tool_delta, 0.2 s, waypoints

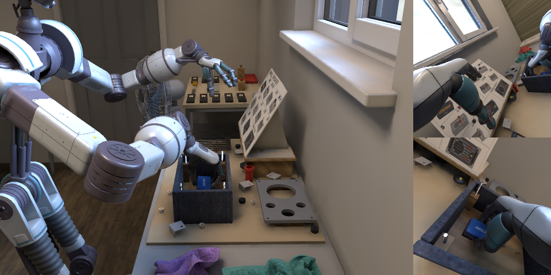R -26 678 1283, -9 99 6, 100 9 -1, 44, tips 22 25 153, 34 90 154, 9 90 154. L 50 425 1658, 31 88 -36, -58 48 66, 119, tips 21 14 152, 30 -130 154, 6 -130 154. Base. Camera 1588, -1 37 93, 100 3 0

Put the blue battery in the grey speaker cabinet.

R499501503501501500485t502524494i499488498m499486496 L500500500t500500500i500500500m500500500 B500500500
